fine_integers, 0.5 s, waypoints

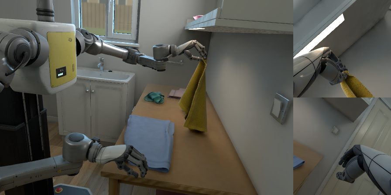R 517 -258 903, 71 0 -71, 70 -8 70, 24, tips 15 31 134, 25 71 135, 6 71 135, -11 71 132. L 746 256 1246, 88 0 -47, -46 14 -88, 0, tips 16 -36 133, 25 -50 134, 8 -52 136, -11 -51 132. Base. Camera 577 -806 1363, -10 94 -33, 99 13 8
51654,-25782,90262,18414,16966,7650,2409,1525,3061,13439,2465,7084,13521,641,7096,13515,-1121,7072,13158,74577,25586,124580,-14300,16441,-8624,0,1616,-3560,13341,2510,-5028,13443,753,-5228,13596,-1120,-5117,13157,0,0,0

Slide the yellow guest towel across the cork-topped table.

51600,-25893,90259,18414,16956,7651,2398,1542,3064,13440,2439,7109,13533,646,7109,13526,-1118,7040,13155,74500,25423,124670,-14278,16446,-8631,0,1909,-6628,12006,1928,-3344,12603,513,-4075,12967,-1121,-5177,13154,0,0,0
